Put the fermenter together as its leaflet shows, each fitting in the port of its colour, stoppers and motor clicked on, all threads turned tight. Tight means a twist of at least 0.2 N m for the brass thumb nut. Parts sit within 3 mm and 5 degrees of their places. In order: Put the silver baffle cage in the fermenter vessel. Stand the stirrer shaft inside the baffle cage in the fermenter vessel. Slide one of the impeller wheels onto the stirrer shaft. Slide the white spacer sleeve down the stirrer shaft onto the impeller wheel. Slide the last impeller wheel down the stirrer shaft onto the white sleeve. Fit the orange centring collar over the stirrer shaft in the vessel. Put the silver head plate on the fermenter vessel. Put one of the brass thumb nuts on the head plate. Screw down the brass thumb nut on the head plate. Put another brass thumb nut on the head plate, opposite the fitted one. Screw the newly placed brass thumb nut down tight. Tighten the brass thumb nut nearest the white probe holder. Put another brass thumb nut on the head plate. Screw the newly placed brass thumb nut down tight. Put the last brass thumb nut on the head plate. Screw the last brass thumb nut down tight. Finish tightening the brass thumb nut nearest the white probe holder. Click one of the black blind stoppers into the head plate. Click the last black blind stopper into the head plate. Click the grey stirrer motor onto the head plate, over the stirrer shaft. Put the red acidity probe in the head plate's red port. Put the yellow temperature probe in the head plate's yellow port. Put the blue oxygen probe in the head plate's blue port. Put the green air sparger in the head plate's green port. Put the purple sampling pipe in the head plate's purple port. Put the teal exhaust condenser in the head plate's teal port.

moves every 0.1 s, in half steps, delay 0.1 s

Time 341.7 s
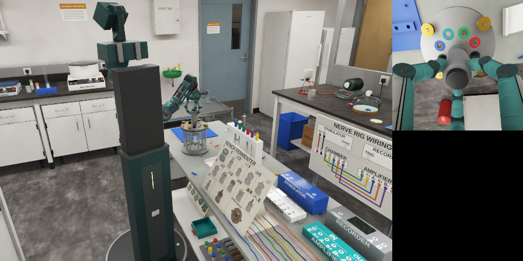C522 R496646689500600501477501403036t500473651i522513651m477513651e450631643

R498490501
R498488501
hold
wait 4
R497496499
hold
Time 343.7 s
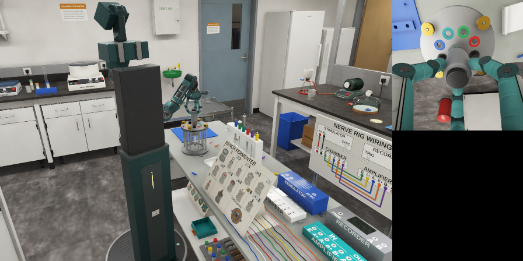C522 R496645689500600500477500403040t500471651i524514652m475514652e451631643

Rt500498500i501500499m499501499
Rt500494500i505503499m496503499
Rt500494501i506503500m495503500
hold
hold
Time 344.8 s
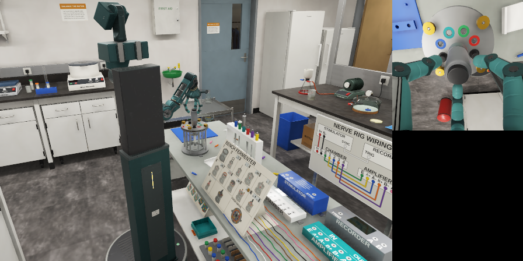C522 R496642689500600500477500403056t500464652i531518652m469518652e453629645

R500464500
R500480500
hold
hold
R503496512t500503500i498499500m502499500
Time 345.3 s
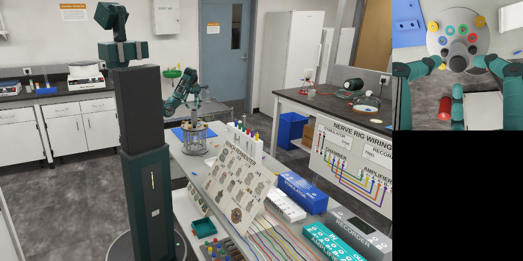C522 R496636689500600501477500403056t500464652i531518652m469518652e455626646

R506494526t500509500i493496500m507496500
R509496551500502500500t500512500i490494500m510494500
R513500569t500510500i490494500m510494500
R515502584499502498500t500508497i490494496m510494496
R515502588499502498500t500501500i499500500m501500500
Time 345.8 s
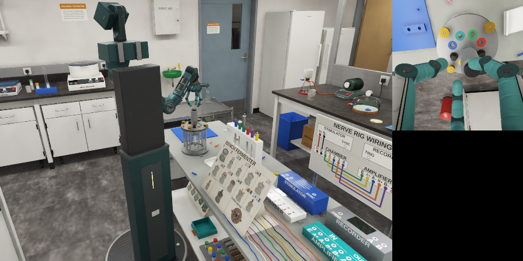C522 R498635701499600500476500403033t500476652i522512652m479512652e455619654

R515502579500504500500t500504499i496497499m504498499
R513502565t500513495i484491492m516491492
R509506542t500500501i499500500m500500501
R504510522t500495502i505503503
R500508509501502497500
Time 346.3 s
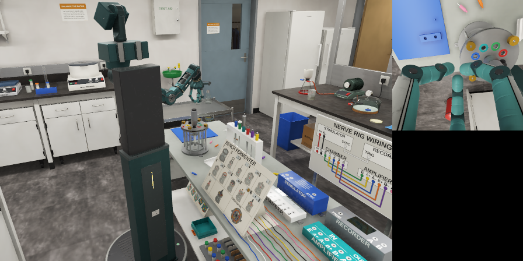C522 R501636718499600499474499403014t500483650i512507648m488507649e456611661

hold
R500500500502500499500m498501501
hold
hold
B500500499
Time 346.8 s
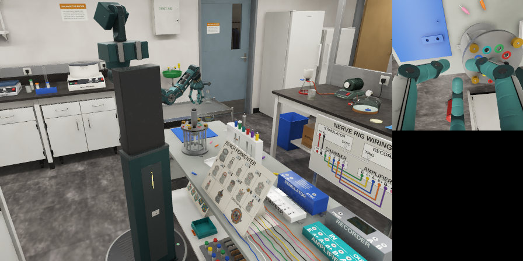C522 R501637718500600500474500403029t500477652i520511653m480511652e455612661

B496500492
B490500479
R503500496 B483501463
R507498492 B477501450
B471502439
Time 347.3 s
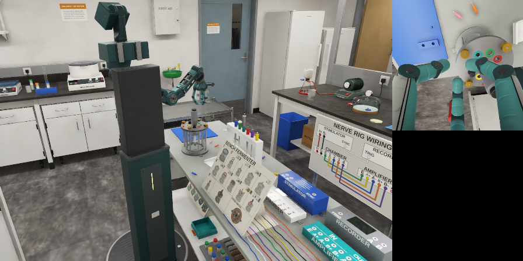C522 R513637708501600500467500406029t500477652i520512653m480511652e465612652

R504498494 B467502431
B465502427
B465502427
R497498499 B466502428
B469502434
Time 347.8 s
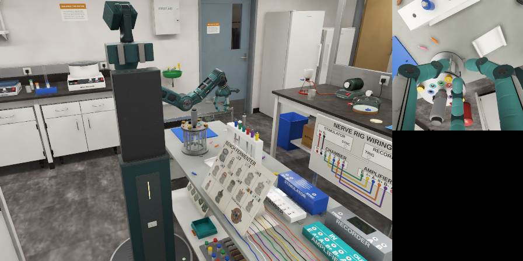C522 R549637662500600500444500417029t500477652i520512653m480511652e488612621

R498500501 B473502443
B478501455
R496500506 B485501469
B492500484
R496500511
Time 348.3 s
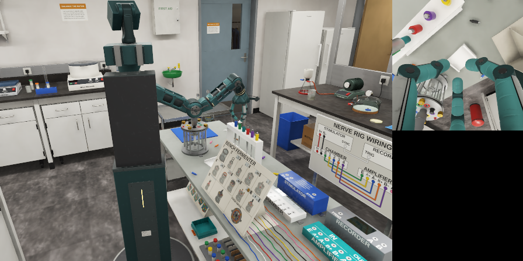C522 R565637628500600500430500428029t500477652i520512653m480511652e497612601

hold
hold
hold
hold
hold
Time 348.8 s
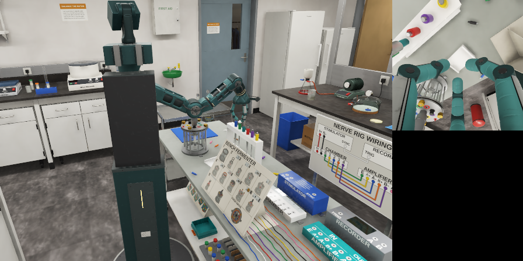C522 R565637629500600500430500428029t500477652i520512653m480511652e497612601

hold
hold
R507504514500500496500
R518510529502502490500
R530526550503502483500
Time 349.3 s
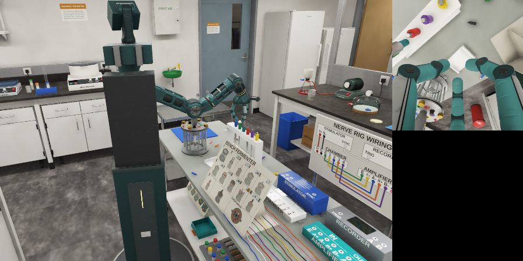C522 R566638630502600500430502429029t500477652i520512653m480511652e496612603

R539538568504504476500
R544548579504504471500
R547548580505504469500
R539544568505504473500
R530538550504504480500
